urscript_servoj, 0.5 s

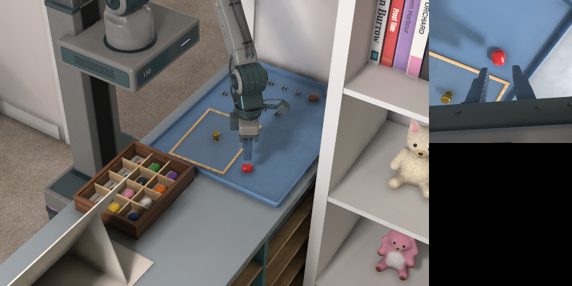R joints 7 49 -23 83 22 52 109, 613 -221 78, 0 0 -100, 56 -83 0, 34. Torso joints 493. Base. Camera 1302 -1418 1291, -42 63 -65, 84 55 0
servoj([0.1253, 0.8530, -0.4059, 1.4542, 0.3846, 0.9102, 1.9037])
rq_move(176)
set_torso([0.493])
set_base([0.000, 0.000, 0.0000])

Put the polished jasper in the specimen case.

servoj([0.1235, 0.8706, -0.3974, 1.4606, 0.3935, 0.8856, 1.9015])
set_base([0.000, 0.000, -0.0001])
